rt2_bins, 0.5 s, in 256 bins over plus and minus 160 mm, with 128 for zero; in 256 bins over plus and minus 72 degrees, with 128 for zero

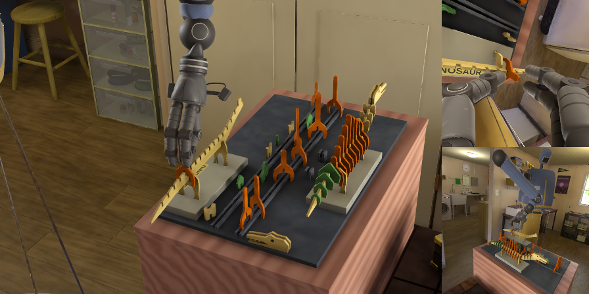R 505 -334 134, -28 -45 -85, -42 -74 53, 30, tips 0 -27 177, 15 25 178, -15 25 178. Base. Camera 284 -1552 927, 20 82 -53, 96 -27 -5

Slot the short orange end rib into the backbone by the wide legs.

0 125 125 129 128 128 128 170 128 133 127 128 128 128 128 128 128 128 128 128
